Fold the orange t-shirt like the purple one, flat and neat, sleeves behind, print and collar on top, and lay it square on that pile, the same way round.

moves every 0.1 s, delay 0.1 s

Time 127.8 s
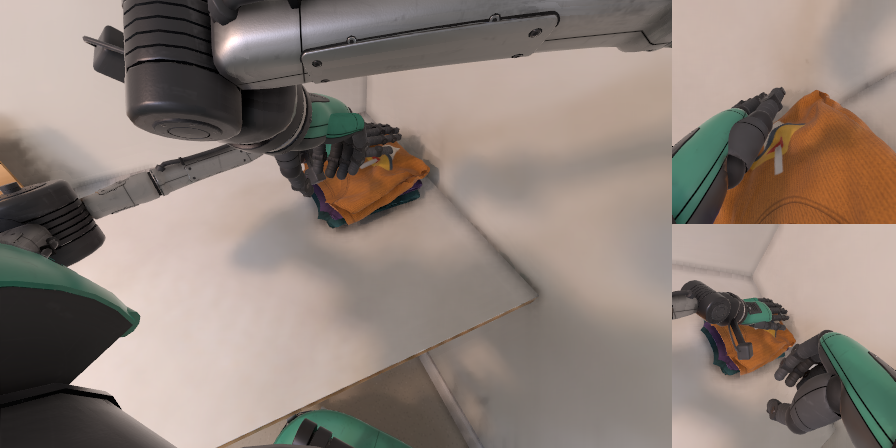C551 R493561316501599512546489588022t515528624i521565625m504566625r488566622l473568609e565509271 L514610375539590521422545457030t556396574i527356597m504347602r483355597l460377585e413565302 E524543

L502513499502499498500
L501507499501500498500
L501503499
hold
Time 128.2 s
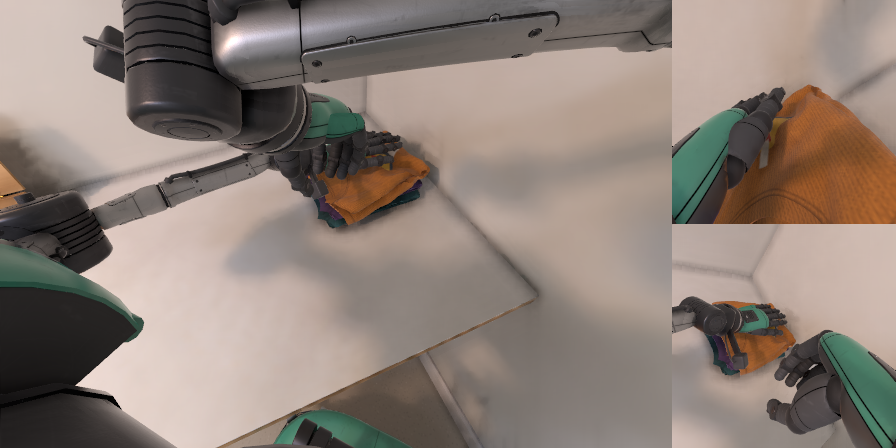C551 R493561316501599512546489588022t515528624i521565625m504566625r488566622l473568609e565509271 L515614375542588523423547457030t556396574i527356597m504347602r483355597l460377585e413568301 E524543

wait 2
L500500500
L500501500
L500503500
L500503500
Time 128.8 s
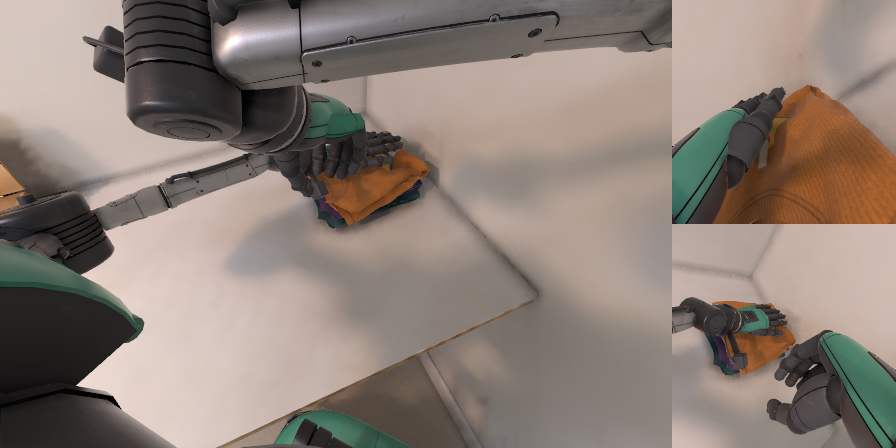C551 R493561316501599512546489588022t515528624i521565625m504566625r488566622l473568609e565509271 L515614375541588523423547458030t556396574i527356597m504347602r483355597l460377585e414568301 E524543

L500503500
L500502500
L499503500
L500503500
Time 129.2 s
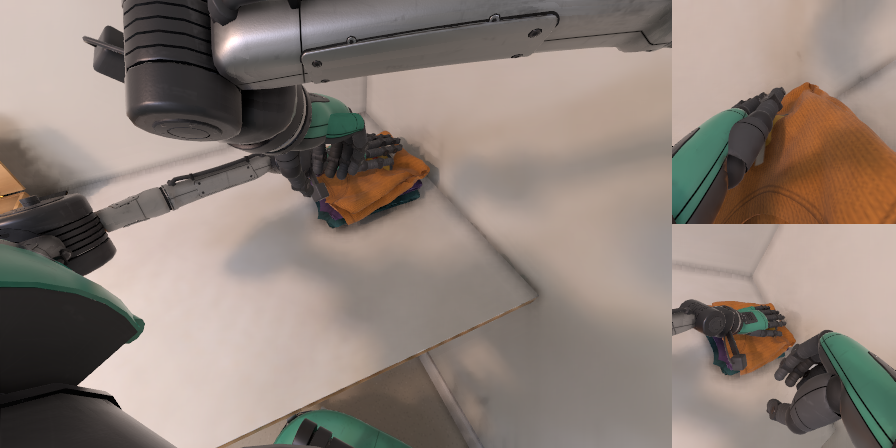C551 R493561316501599512546489588022t515528624i521565625m504566625r488566622l473568609e565509271 L515616375541588523423547458030t556396574i527356597m504347602r483355597l460377585e414569301 E524543

L500503500
L500502499
L500502499
L500503500
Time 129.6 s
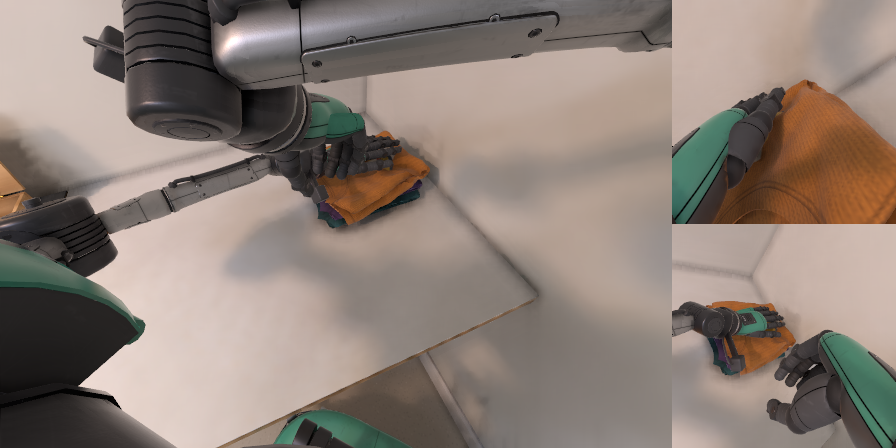C551 R493561316501599512546489588022t515528624i521565625m504566625r488566622l473568609e565509271 L515617375541588523423547457030t556396574i527356597m504347602r483355597l460377585e414569301 E524543

L500503500
L500503500
L500502500
L500503500
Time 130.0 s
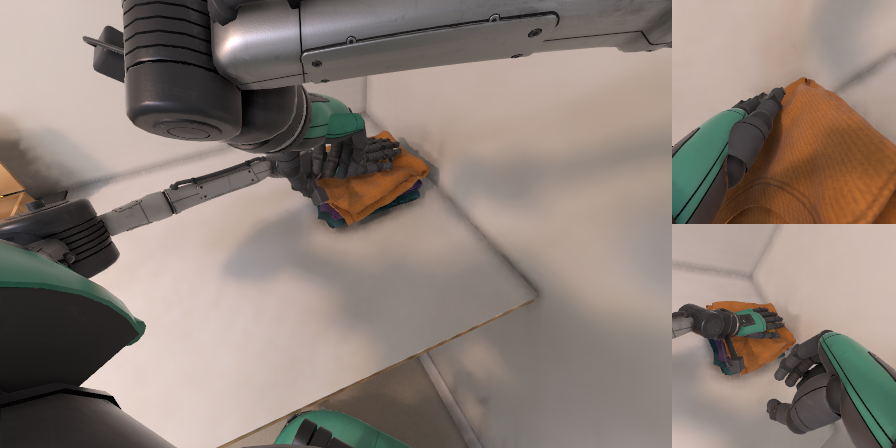C551 R493561316501599512546489588022t515528624i521565625m504566625r488566622l473568609e565509271 L515618375542588523423547458030t556396574i527356597m504347602r483355597l460377585e415570300 E524543

L500503500
L500503499
L500502500
L500503500
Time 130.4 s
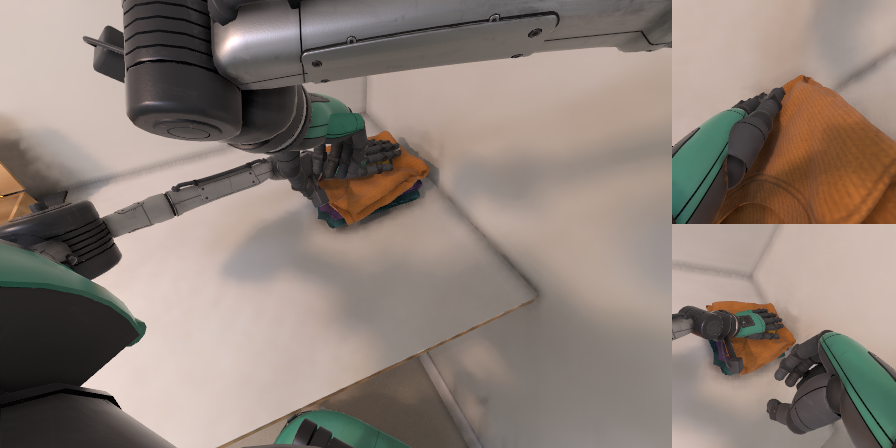C551 R493561316501599512546489588022t515528624i521565625m504566625r488566622l473568609e565509271 L515619375542588523423547458030t556396574i527356597m504347602r483355597l460377585e415571300 E524543

L500503500
L500503499
L500502500
L500503500
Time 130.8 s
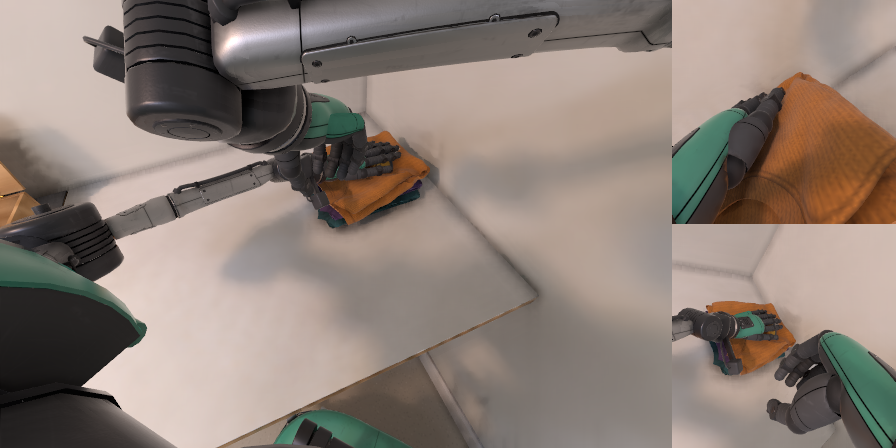C551 R493561316501599512546489588022t515528624i521565625m504566625r488566622l473568609e565509271 L515621375541588523423547458030t556396574i527356597m504347602r483355597l460377585e415571300 E524543

L500503500
L500503500
L500502500
L500502500
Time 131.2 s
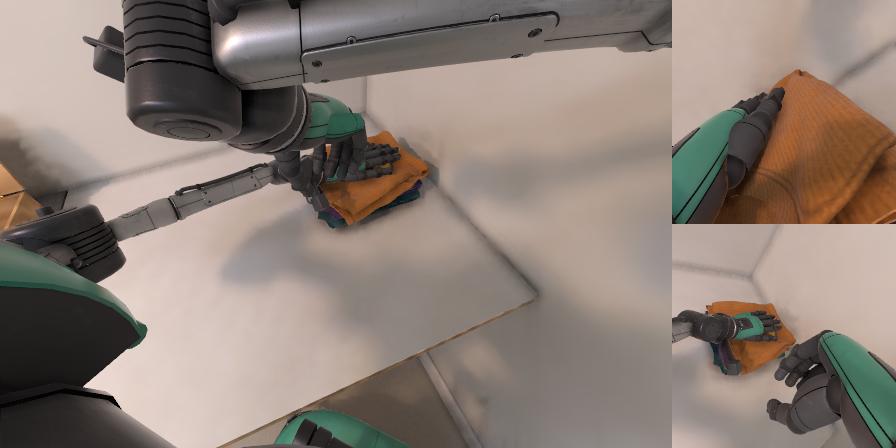C551 R493561316501599512546489588022t515528624i521565625m504566625r488566622l473568609e565509271 L515622375542588523423547458030t556396574i527356597m504347602r483355597l460377585e416572300 E524543

L500502500
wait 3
L500500499
L500501499
L500502500
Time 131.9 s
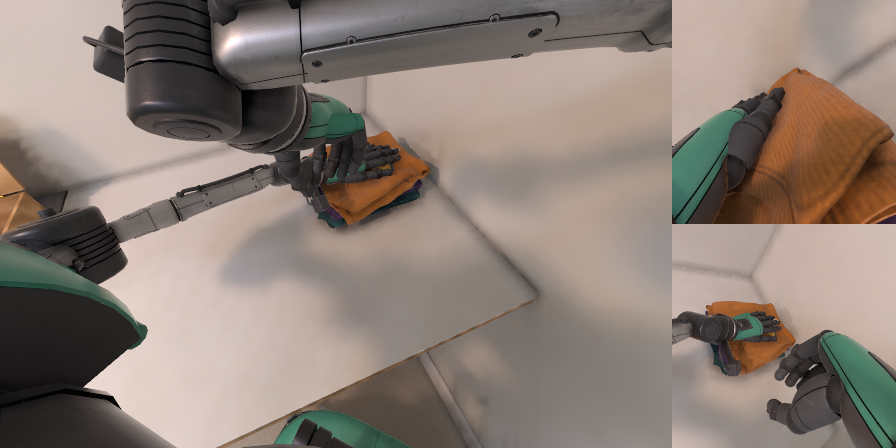C551 R493561316501599512546489588022t515528624i521565625m504566625r488566622l473568609e565509271 L515623375542588523423547458030t556396574i527356597m504347602r483355597l460377585e416573300 E524543

L500502500
L500502500
L500502500
L500503500
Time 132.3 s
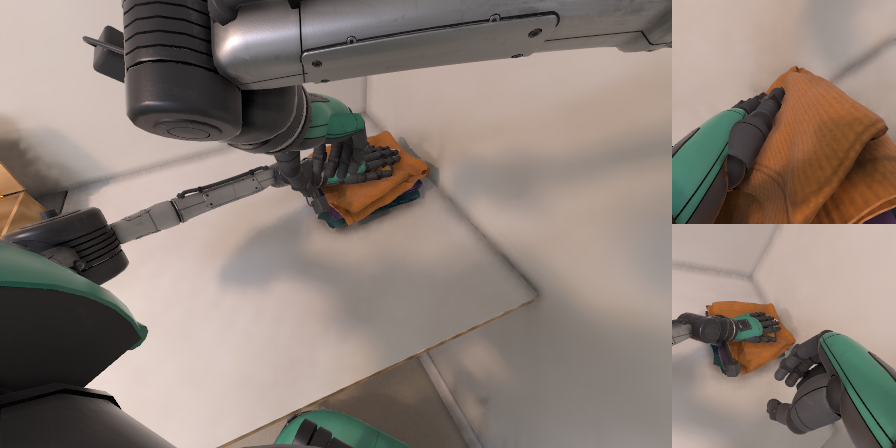C551 R493561316501599512546489588022t515528624i521565625m504566625r488566622l473568609e565509271 L515623375542588523423547458030t556396574i527356597m504347602r483355597l460377585e416573299 E524543

L500503499
L500503499
L500502500i500500499
Li500500499
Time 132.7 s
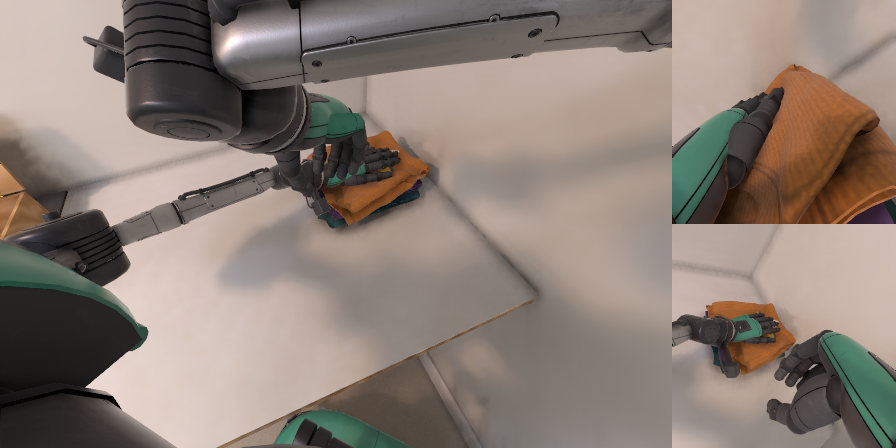C551 R493561316501599512546489588022t515528624i521565625m504566625r488566622l473568609e565509272 L515625375542588523423547457030t556396574i527356597m504347602r483355597l460377585e417574299 E524543

L500501500
L500502500i500500499
Li500500498
Li500500498
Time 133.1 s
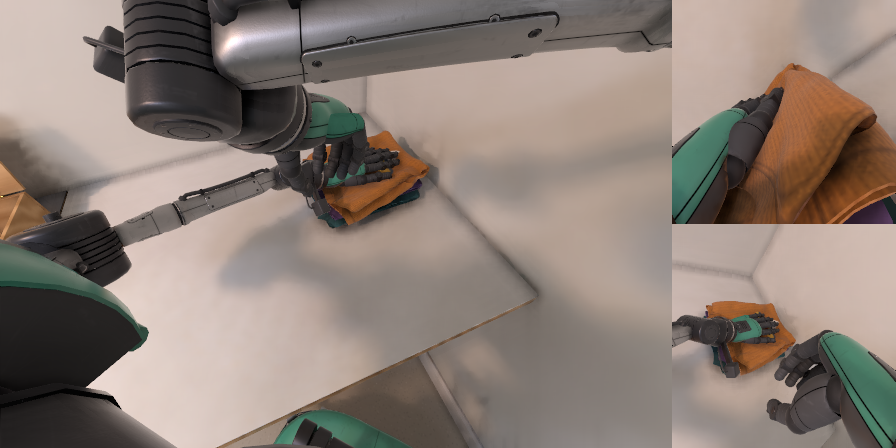C551 R493561316501599512546489588022t515528624i521565625m504566625r488566622l473568609e565509272 L515625375542588523423547458029t556396574i526358599m504347602r483355597l460377585e417574299 E524543

L500502500t499500501i500500497
Li500499495
Li501496492
Li501496493
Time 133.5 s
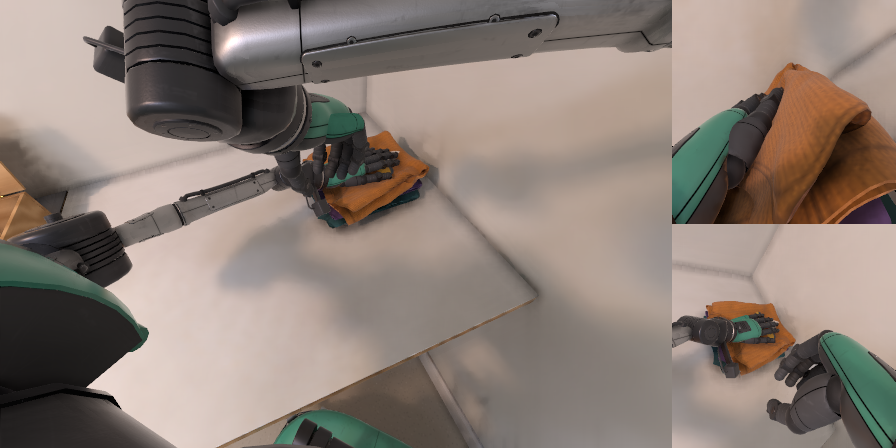C551 R493561316501599512546489588022t515528624i521565625m504566625r488566622l473568609e565509272 L515625375542588523423548458029t556396574i527358596m504347602r483355597l460377585e417574299 E524543

Lt501500500i500498499
L500502500i500501504
Lt501501500
Lt498500501i500502504
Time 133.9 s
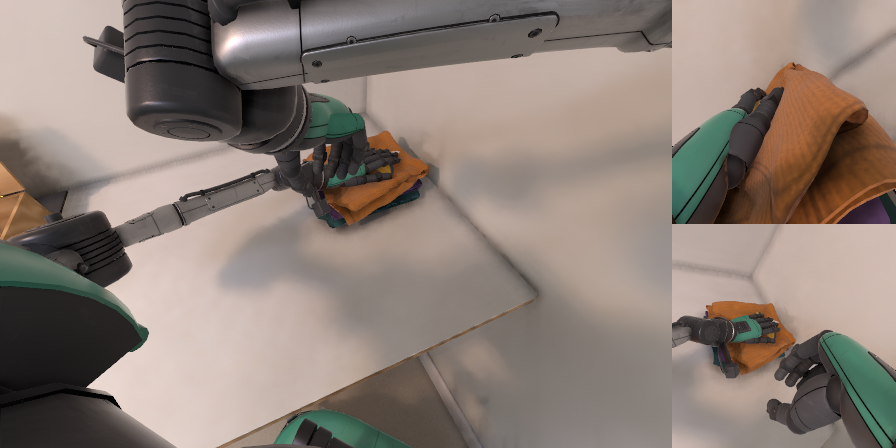C551 R493561316501599512546489588022t515528624i521565625m504566625r488566622l473568609e565509272 L515625375542588523423547458031t556396574i527355594m504347602r483355597l460377585e417574299 E524543

Lt499500501
hold
hold
Lt501500500
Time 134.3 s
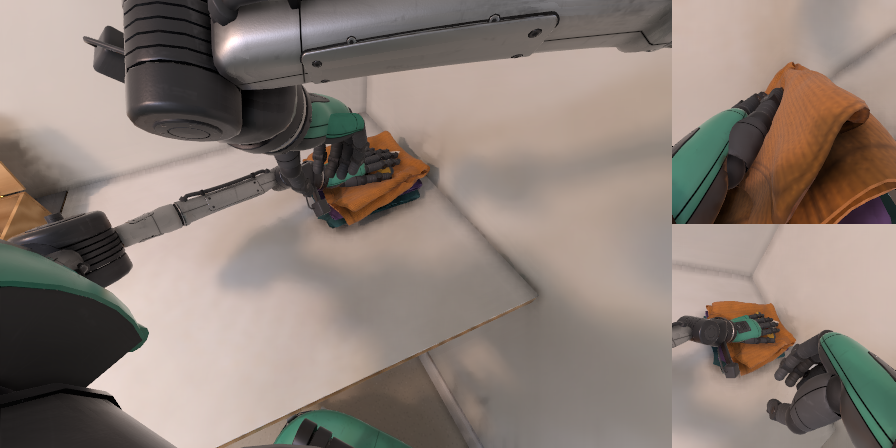C551 R493561316501599512546489588022t515528624i521565625m504566625r488566622l473568609e565509272 L515625375542588523423547457030t556396574i527356597m504347602r483355597l460377585e417574299 E524543

Li499501501
R500500500 Lt502501500
hold
Lt499500501i500501500
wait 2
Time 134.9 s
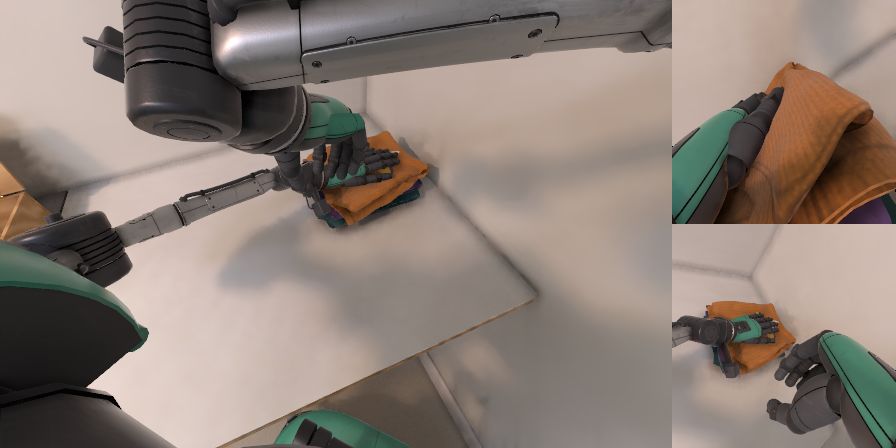C551 R493561316501599512546489588022t515528624i521565625m504566625r488566622l473568609e565509272 L515625375542588523423547457029t556396574i527357597m504347602r483355597l460377585e417574299 E524543

Lt500501500
Lt501501500
Lt500501500
L500499500
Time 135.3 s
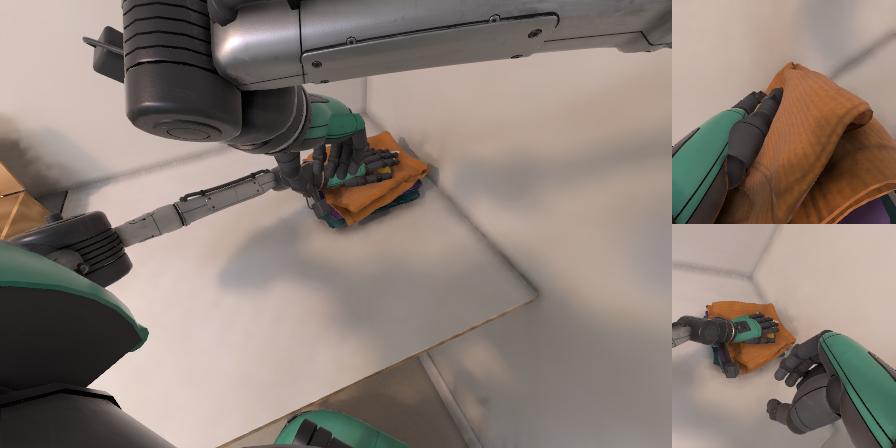C551 R493561316501599512546489588022t515528624i521565625m504566625r488566622l473568609e565509272 L515625375542588523423547457029t555396574i527357597m504347602r483355597l460377585e417574299 E524543

L500497499i500500501
L500494499t500500501
L500491500t499499501i500499500
L500486500
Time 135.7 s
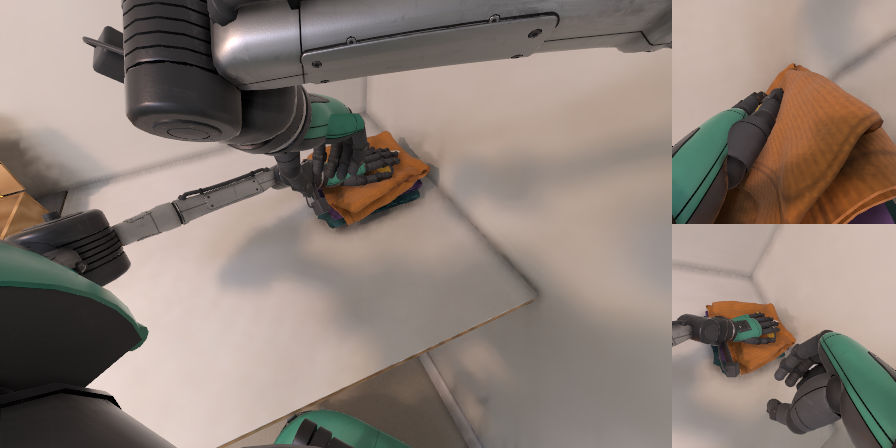C551 R493561316501599512546489588022t515528624i521565625m504566625r488566622l473568609e565509271 L515624375541588522423547457030t555397575i527357597m504347602r483355597l460377585e416573299 E524543

L500483500t500499500
L500481500t501500499
L501480500
L500483500500500501500
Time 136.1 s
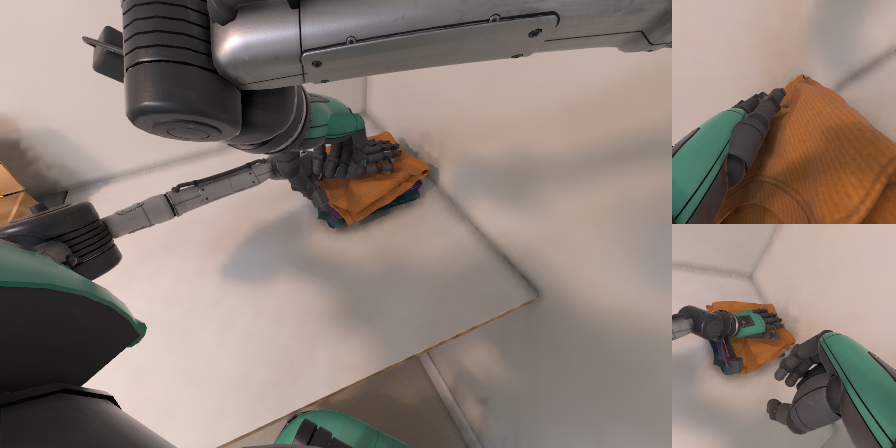C551 R493561316501599512546489588022t515528624i521565625m504566625r488566622l473568609e565509271 L515617375541588523423547457030t556396574i527356597m504347602r483355597l460377585e414569301 E524543

L500484500499500502500t501500500
L497481500498500503500t501500500
L495475500498500504500t499500500
L491471501497500505500t500501500
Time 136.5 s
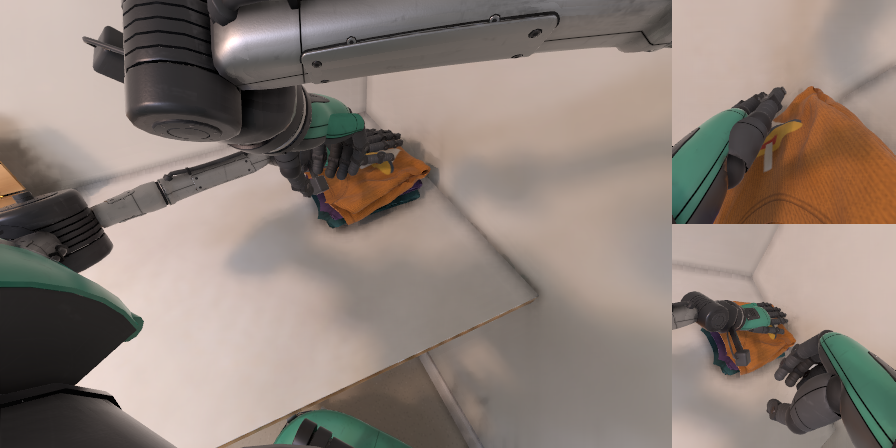C551 R493561316501599512546489588022t515528624i521565625m504566625r488566622l473568609e565509271 L514610375539590521421544457030t557396574i527356597m504347602r483355597l460377585e412565302 E524543

L487468502497500505500t499500500
L483468502497500505500
L480469502497500506500
L478470502497500506500
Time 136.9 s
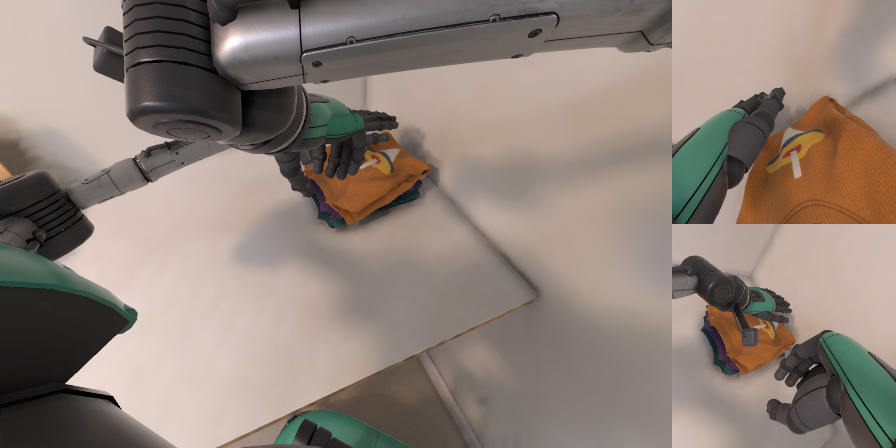C551 R493561316501599512546489588022t515528624i521565625m504566625r488566622l473568609e565509271 L508598376532593518418537455030t556396574i527356597m504347602r483355597l460377585e409558302 E524543

L477472501496500506500
L475474502496499506500
L474475502496500506500
L473477502497500506500
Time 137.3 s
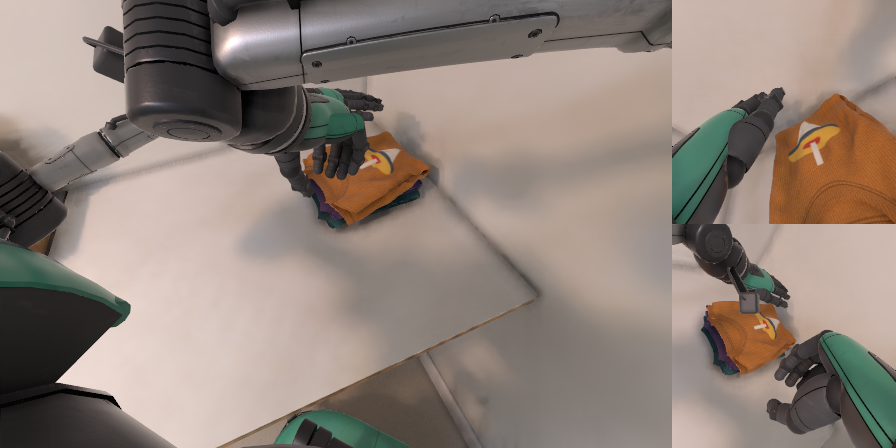C551 R493561316501599512546489588022t515528624i521565625m504566625r488566622l473568609e565509271 L498587376524596514416527453030t555396574i527356597m504347602r483355597l460377585e405553302 E524543

L471478502497500506500
L470479501497500506500
L469481500496500506500e492484497
L469482500496500506500e492486496
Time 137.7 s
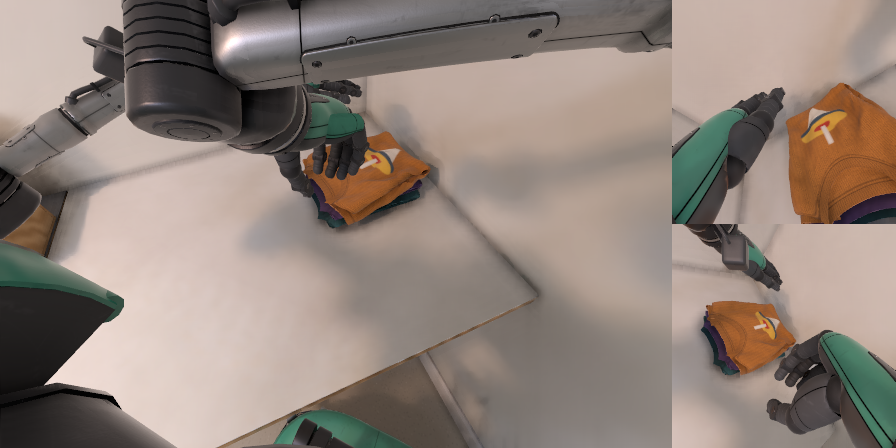C551 R493561316501599512546489588022t515528624i521565625m504566625r488566622l473568609e565509271 L486578377516598509414518452030t555396574i527356597m504347602r483355597l460377585e402547300 E524543

L470484500497500506500
L473487500497500505500
L477489500497499504500
L483493500498500503500
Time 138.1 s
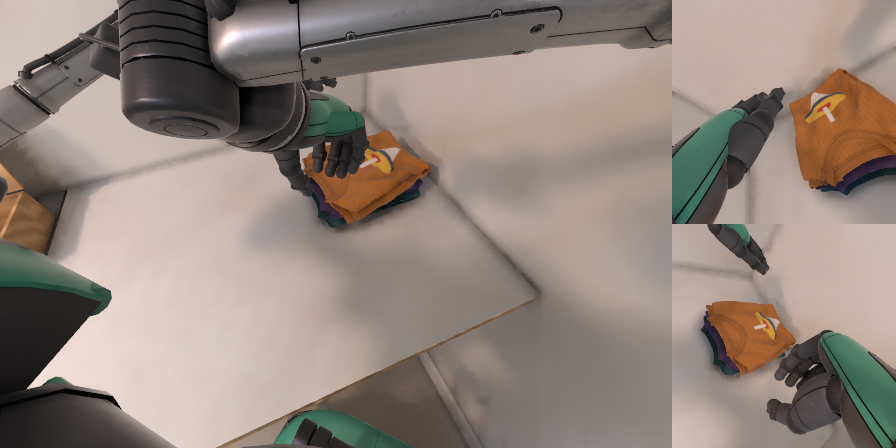C551 R493561316501599512546489588022t515528624i521565625m504566625r488566622l473568609e565509271 L474572376509599505413510452030t555396574i527356597m504347602r483355597l460377585e399543298 E524543

L488496499499500503500
hold
hold
L500499500
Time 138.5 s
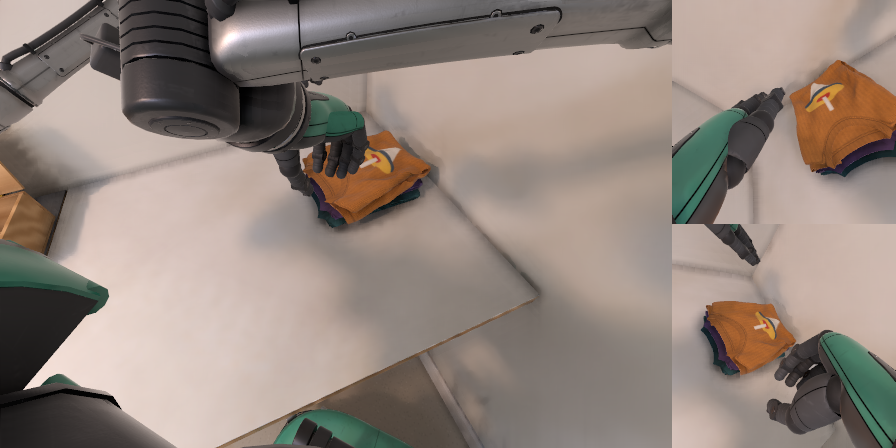C551 R493561316501599512546489588022t515528624i521565625m504566625r488566622l473568609e565509271 L470570376506600504413507451030t555396574i527356597m504347602r483355597l460377585e399543298 E524543

hold
hold
Lt506503502i499503503m500501501
Lt521524515i498512512m500509508r500504504l500501501
Lt519554534i496521519m500524518r502512511l503504505
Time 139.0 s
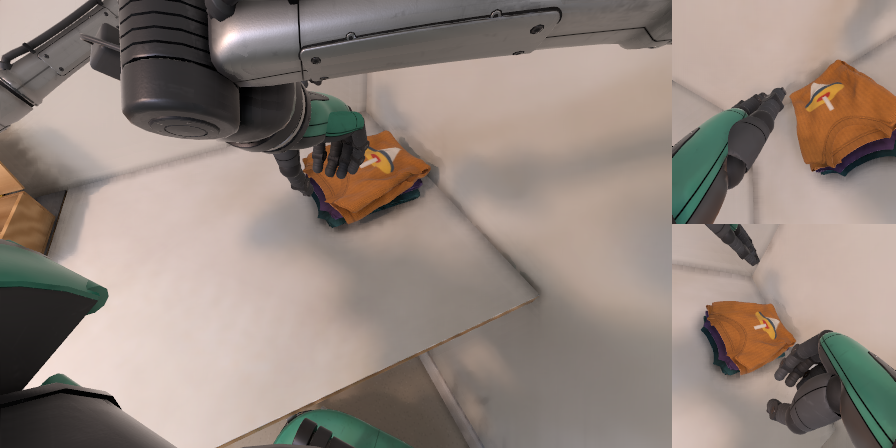C551 R493561316501599512546489588022t515528624i521565625m504566625r488566622l473568609e565509271 L470570376506600504413507451032t563401577i526360601m504349604r483356598l460377585e399542298 E524543

Lt493581546i496528521m499530518r503521516l506510510
Lt448592536i496527516m499533513r504527517l510516514
Lt446567518m500526507l508512510
Lt461537503i499509504r502515507l505507506
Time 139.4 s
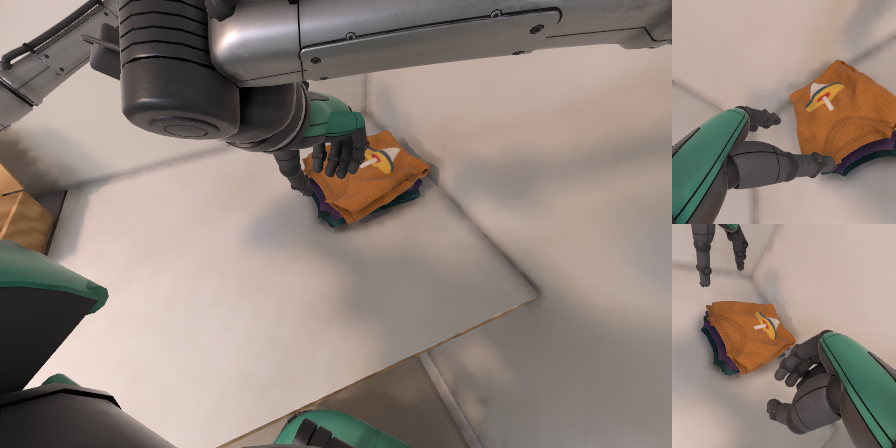C551 R493561316501599512546489588022t515528624i521565625m504566625r488566622l473568609e565509271 L470570376506600504413507451093t534497626i521392623m504387623r487383617l469391599e399542298 E524543

Lt485515497r501510504l502503502
Lt494506499l502503502
Rt500498500i500502500m500501500r500501500l500502500 Lt494503499
Rt500493500i500507500m500507500r500507500l500507500 L499499499l501503502
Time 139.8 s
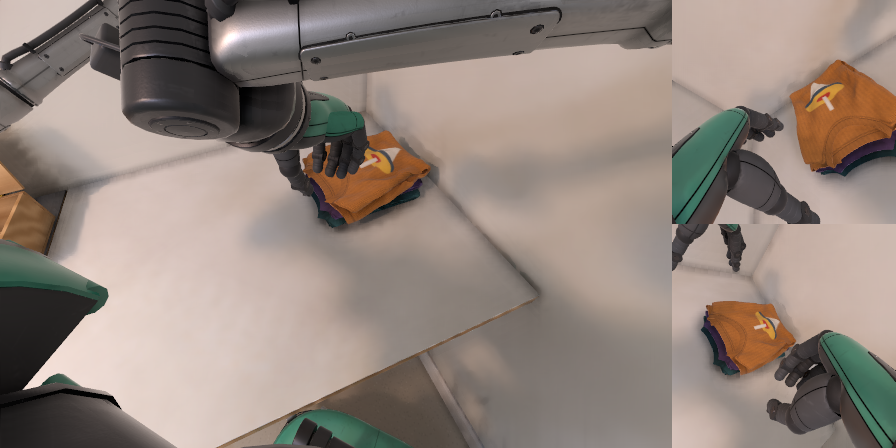C551 R493561316501599512546489588023t515528624i521565625m504566625r488566622l473568609e565509271 L470570376506600504413507451096t518512623i521394624m504394625r487393621l472395602e399542298 E524543

R499499499t500487500i500513500m500512500r500511500l500513500 L497498497500499500500l501502501
Rt500484500i500516500m500516500r500512500l500516500 L493497493l500501501
R499498498500499500500t500482500i500518500m500517500r500514500l500517499 L490495490500498500500
R499498498t500482500i500518500m500518500r500517500l500515497 L488494488500498500500l500499499
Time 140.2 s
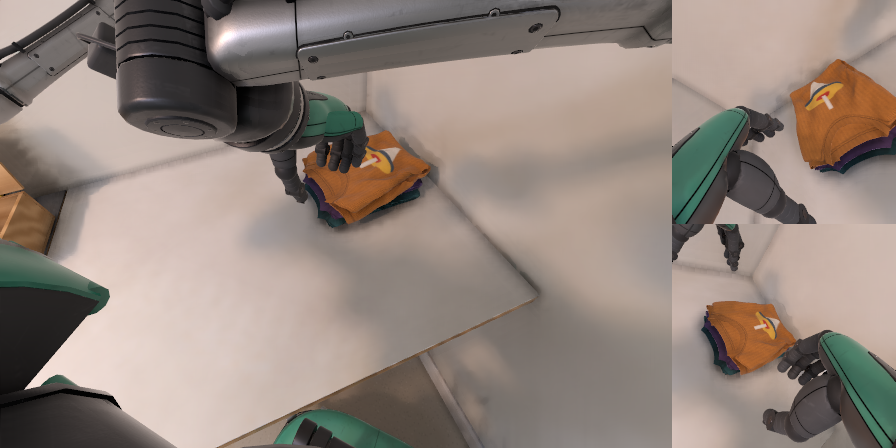C551 R493561316501599512545489588056t515512625i521582625m504583625r487580622l472586610e565509271 L467569374505600504414507450096t515512623i521394624m504394625r488393621l472396603e396541295 E524543

R498497497t500481500i500518500m500518500r500517500l500514495 L487494486500497500500
R498498497t500482498i500516499m500518500r500520500l500510496 L485494485500497500500
R498498497500499499500i500511499r500513500 L485494485499497500500
R499498498r500508500l499507496e498494498 L485494485499497500500
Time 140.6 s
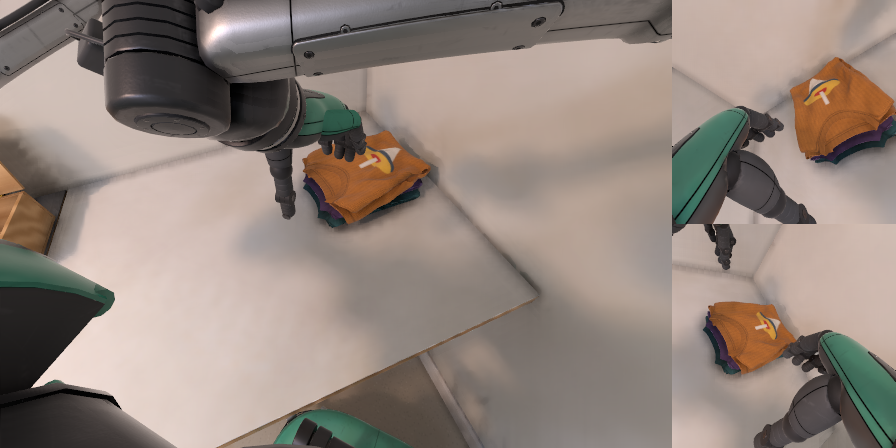C551 R492560315501599512545489589096t515490624i521604624m503604626r487603622l472600605e565509271 L462567368505600504416507446096t515512623i521394624m504394625r488393621l473399604e390536288 E524543

R499497498500499500500r500504499e500490496 L485494485500497499500
R499497497l500503498e499490496 L485494484500497500500
R498497497500499500500e497490496 L485495484500497500500
R498497497l501499501e499493497 L485496484499497500500
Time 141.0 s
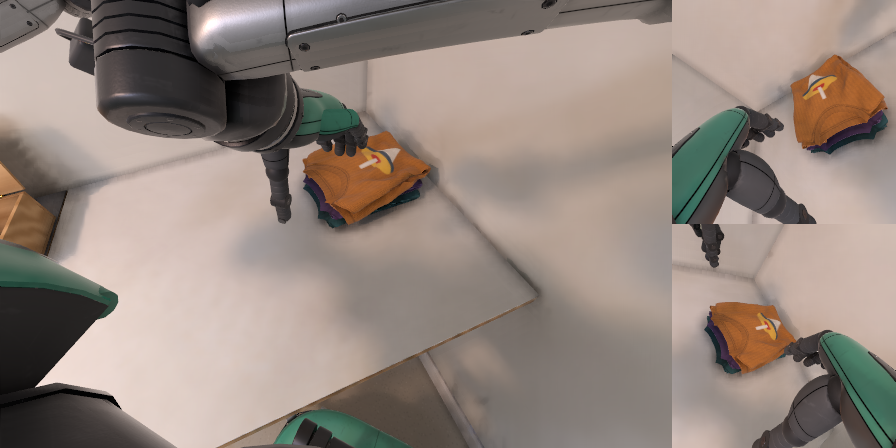C551 R492559314501599512544489589096t515488623i521606624m503606625r487607621l472604602e564505270 L456565362505600505418507443096t515512623i521394624m504394625r488393621l473399604e386530279 E524543

R498497498e498495498 L485496485
R498497498 L485496484500498500500
R498497498500499500500l500501500 L485496484500497500500
R499498497 L486497485500497500500
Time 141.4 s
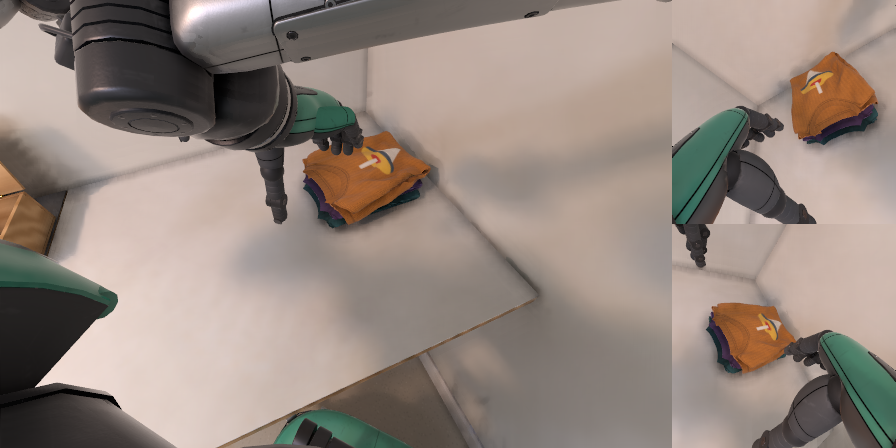C551 R491558313501599511543489590096t515488623i521606624m503606625r487607621l472603603e563504269 L449564356505600505421507440096t515512623i521394624m504394625r488393621l473399604e383524269 E524543

R499498497 L488497487500497500500
L490499490
L493499492499499500500
R500499500 L496499495
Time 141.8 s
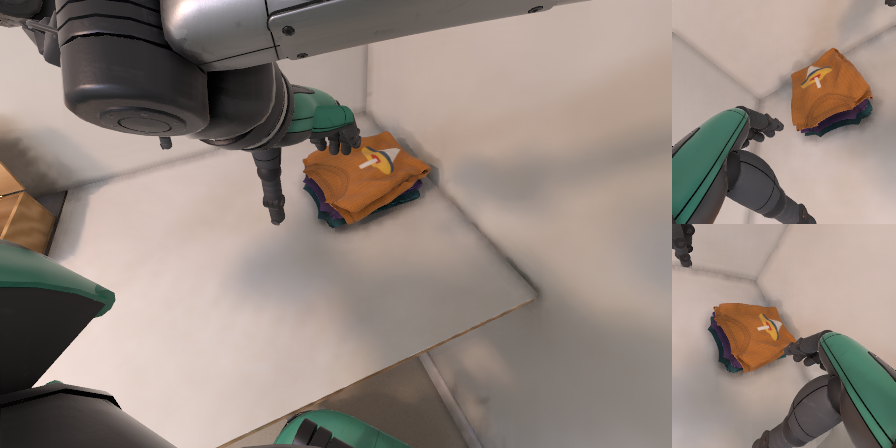C551 R491558312501599512542489590096t515488623i521606624m503606625r487607621l472603603e563503269 L445563351505600505422507437096t515512623i521394624m504394625r488393621l473399604e382521263 E524543

hold
hold
hold
hold
